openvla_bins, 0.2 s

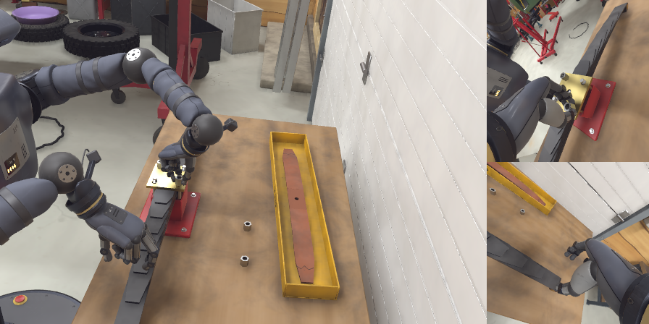R -226 188 966, -9 84 53, 99 13 -4, 61, tips 15 9 125, 24 85 126, 6 85 126, -10 40 66, -22 39 60. L -167 43 1302, -10 85 52, 73 42 -55, 10, tips 16 -33 123, 24 -57 124, 5 -60 124, -10 -43 56, -22 -42 51. Base. Camera 892, 8 -84 -53

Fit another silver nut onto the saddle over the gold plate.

128 128 128 128 128 128 163 128 128 128 128 128 128 128 128 128 128 128 128 128 128 128 128 128 128 128 129 128 0 128 128 128 128 128 128 128 128 128 128 128 128 128 128 128 128 128 128
